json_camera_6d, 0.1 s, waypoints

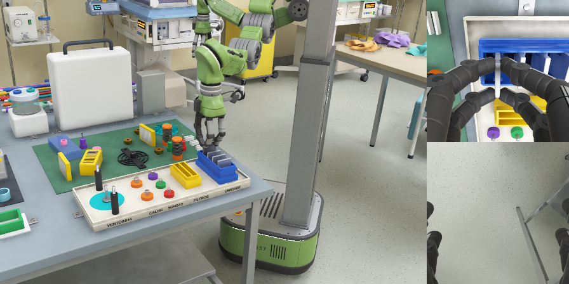R -51 -435 2159, -3 90 43, -32 40 -86, 126, tips 18 -74 147, 18 74 147, -18 74 147, -18 -74 147. L -12 0 1296, -3 90 43, 49 39 -78, 0, tips 19 7 146, 18 -9 146, -18 -8 146, -18 8 146. Base. Camera 650, 3 -90 -43
{"right": {"position": [-0.051, -0.435, 2.159], "rotation": [0.946, 0.160, -0.280, -0.322, 0.397, -0.860], "gripper": 0.126, "thumb": [0.018, -0.074, 0.147], "index": [0.018, 0.074, 0.147], "middle": [-0.018, 0.074, 0.147], "ring": [-0.018, -0.074, 0.147]}, "left": {"position": [-0.012, 0.000, 1.296], "rotation": [0.872, -0.187, 0.453, 0.489, 0.389, -0.781], "gripper": 0.000, "thumb": [0.019, 0.007, 0.146], "index": [0.018, -0.009, 0.146], "middle": [-0.018, -0.008, 0.146], "ring": [-0.018, 0.008, 0.146]}, "base": [0.000, 0.000, 0.000]}

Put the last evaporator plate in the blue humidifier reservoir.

{"right": {"position": [-0.051, -0.435, 2.159], "rotation": [0.949, 0.160, -0.272, -0.314, 0.398, -0.862], "gripper": 0.126, "thumb": [0.018, -0.074, 0.147], "index": [0.018, 0.074, 0.147], "middle": [-0.018, 0.074, 0.147], "ring": [-0.018, -0.074, 0.147]}, "left": {"position": [-0.012, 0.014, 1.303], "rotation": [0.872, -0.186, 0.453, 0.489, 0.388, -0.781], "gripper": 0.000, "thumb": [0.019, -0.008, 0.138], "index": [0.018, 0.016, 0.132], "middle": [-0.018, 0.016, 0.133], "ring": [-0.018, -0.016, 0.132]}, "base": [0.000, 0.000, 0.000]}
